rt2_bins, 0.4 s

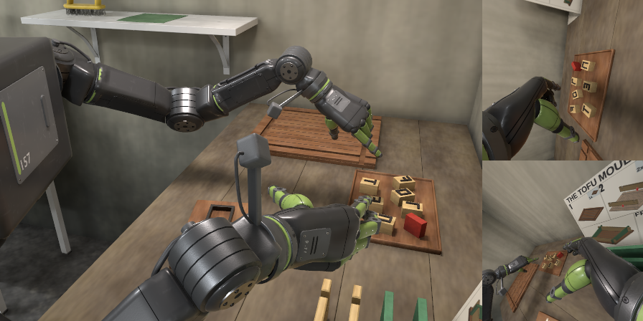R 536 -171 242, 10 97 -23, 99 -13 -11, 96, tips 15 -12 123, 21 106 124, 4 106 125, -13 107 122, -28 104 102. L 684 225 144, 44 36 -82, -63 78 1, 72, tips 15 12 123, 15 -106 124, 6 -43 74, -10 -40 67, -21 -39 60. Base. Camera 436 -662 538, 0 90 -44, 100 0 0

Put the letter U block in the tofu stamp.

0 128 128 128 128 128 128 0 128 128 128 128 128 128 128 128 128 128 128 128 128 128 128 128 128 128 128 128 128 65 128 128 128 128 128 128 128 128 128 128 128 128 128 128 128 121 168 109
